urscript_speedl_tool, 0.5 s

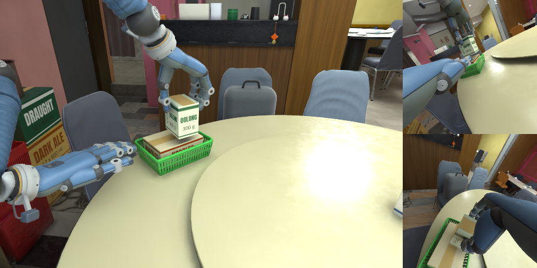R -71 291 830, -9 99 14, 81 -1 58, 75, tips 26 22 198, 37 124 200, 7 123 199, -22 122 193. L -283 498 593, 29 89 34, -38 43 -82, 46, tips 92 -165 119, 47 -229 154, 8 -245 162, -31 -231 155. Camera 515, 0 44 90, 100 0 0

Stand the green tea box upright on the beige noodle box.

speedl(in_tool([0.038, -0.029, 0.031, 0.00, 0.00, -0.02]), a=5) # right
rq_move(155) # right
set_thumb([0.000, 0.000, 0.000]) # right
set_index([0.000, 0.000, 0.000]) # right
set_middle([0.000, 0.000, 0.000]) # right
set_ring([0.000, 0.000, 0.000]) # right
speedl(in_tool([-0.001, 0.000, 0.000, 0.00, 0.00, 0.00]), a=5) # left
rq_move(180) # left
set_thumb([0.000, 0.000, 0.000]) # left
set_index([0.000, 0.000, 0.000]) # left
set_middle([0.000, 0.000, 0.000]) # left
set_ring([0.000, 0.000, 0.000]) # left
